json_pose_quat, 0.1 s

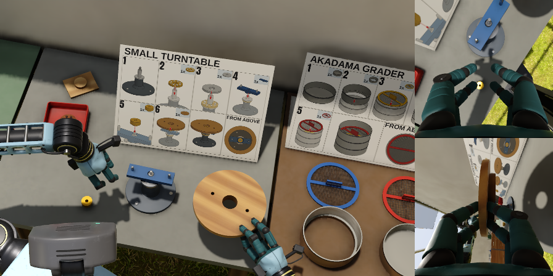R 482 -185 125, 44 89 11, 4 10 -99, 5, tips 19 -11 131, 19 10 130, -19 10 130, -19 -11 131. L 411 198 150, 25 -25 -93, -62 -78 4, 23, tips 19 19 131, 19 -19 131, -19 -20 131, -19 19 131. Base. Camera -275 -353 1717, 50 21 -84, 49 -87 8
{"right": {"position": [0.482, -0.185, 0.125], "rotation": [0.725, -0.651, 0.153, -0.167], "gripper": 0.005, "thumb": [0.019, -0.011, 0.131], "index": [0.019, 0.010, 0.130], "middle": [-0.019, 0.010, 0.130], "ring": [-0.019, -0.011, 0.131]}, "left": {"position": [0.411, 0.198, 0.150], "rotation": [0.078, 0.929, -0.322, 0.163], "gripper": 0.023, "thumb": [0.019, 0.019, 0.131], "index": [0.019, -0.019, 0.131], "middle": [-0.019, -0.020, 0.131], "ring": [-0.019, 0.019, 0.131]}, "base": [0.000, 0.000, 0.000]}

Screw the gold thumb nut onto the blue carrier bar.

{"right": {"position": [0.482, -0.185, 0.126], "rotation": [0.728, -0.647, 0.152, -0.168], "gripper": 0.000, "thumb": [0.019, 0.020, 0.111], "index": [0.018, -0.031, 0.098], "middle": [-0.020, -0.032, 0.095], "ring": [-0.019, 0.035, 0.078]}, "left": {"position": [0.384, 0.228, 0.131], "rotation": [0.035, 0.962, -0.252, 0.105], "thumb": [0.019, 0.020, 0.131], "index": [0.019, -0.020, 0.131], "ring": [-0.019, 0.020, 0.131]}}
